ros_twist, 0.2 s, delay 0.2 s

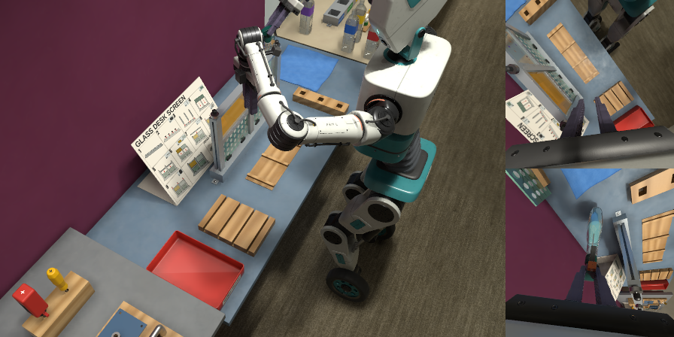R 650 -237 1037, 36 56 -75, -84 54 -1, 20. L 440 290 1120, 0 0 -100, -87 50 0, 26. Base. Camera -98 1227 2108, 32 -56 -77, -87 -49 -1

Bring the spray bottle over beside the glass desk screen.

right_twist: {linear: {x: -0.168, y: 0.005, z: 0.001}, angular: {x: -0.02, y: -0.02, z: 0.70}}
right_gripper: {position: 0.000}
left_twist: {linear: {x: 0.000, y: 0.000, z: 0.000}, angular: {x: 0.00, y: 0.00, z: 0.00}}
left_gripper: {position: 0.026}
cmd_vel: {linear: {x: 0.000, y: 0.000}, angular: {z: 0.00}}
